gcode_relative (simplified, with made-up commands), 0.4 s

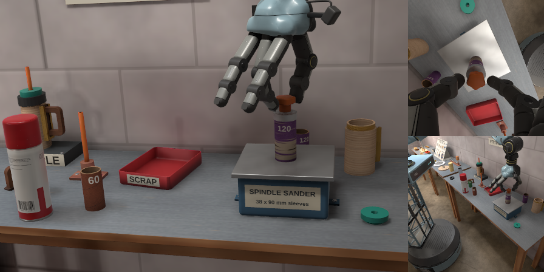R 800 1 202, 0 0 -100, -98 -21 0, 40, tips 0 -33 176, 30 125 157, 0 30 178, -30 124 157. Base. Camera 216 -708 424, 48 82 -30, 85 -52 -6

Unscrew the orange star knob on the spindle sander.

G91 G1 X-0.3 Y-0.8 Z-0.2 A0.0 B0.0 C1.7 S28.8
M100 (thumb) 0.0 7.2 -0.1
M100 (middle) 0.0 -5.4 -0.2
